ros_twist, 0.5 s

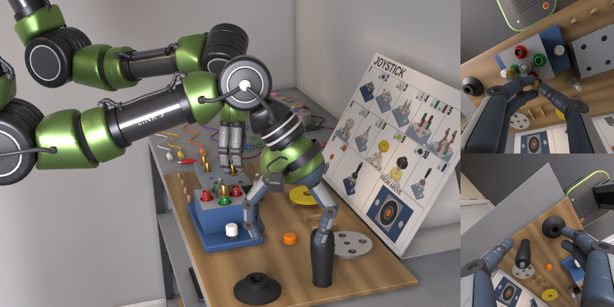R 523 -330 141, -6 3 -100, -87 49 7, 76, tips 0 -47 146, 12 46 147, -12 46 147. L 517 -24 130, -8 -7 -99, 48 87 -10, 1, tips 0 9 145, 12 -12 148, -12 -5 145. Base. Camera 272 -1111 601, 20 91 -37, 97 -23 -6

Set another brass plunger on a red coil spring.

right_twist: {linear: {x: 0.000, y: 0.000, z: 0.000}, angular: {x: 0.00, y: 0.00, z: 0.00}}
right_gripper: {position: 0.077}
right_thumb: {thumb_x: 0.000, thumb_y: 0.000, thumb_z: 0.000}
right_index: {index_x: 0.000, index_y: 0.000, index_z: 0.000}
right_middle: {middle_x: 0.000, middle_y: 0.000, middle_z: 0.000}
left_twist: {linear: {x: 0.002, y: -0.013, z: -0.004}, angular: {x: -0.01, y: 0.01, z: 0.04}}
left_gripper: {position: 0.000}
left_thumb: {thumb_x: 0.000, thumb_y: 0.000, thumb_z: 0.000}
left_index: {index_x: 0.000, index_y: 0.000, index_z: 0.000}
left_middle: {middle_x: 0.000, middle_y: 0.000, middle_z: 0.000}
cmd_vel: {linear: {x: 0.000, y: 0.000}, angular: {z: 0.000}}
